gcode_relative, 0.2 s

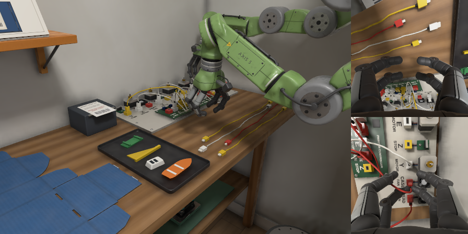R 709 -181 73, 7 25 -97, 100 -1 7, 38, tips 18 -31 147, 18 23 147, -18 10 144, -18 -6 143. L 405 180 88, 12 -12 -99, 34 94 -7, 26, tips 19 21 131, 18 -21 131, -18 -21 130, -18 21 131. Base. Camera -28 831 416, 60 -69 -41, -75 -66 1

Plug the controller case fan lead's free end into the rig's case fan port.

T1 G91 G1 X-0.3 Y0.0 Z-1.6 A0.0 B0.0 C0.0 S38.6
T2 G91 G1 X0.0 Y0.0 Z0.0 A0.0 B0.0 C0.0 S26.2
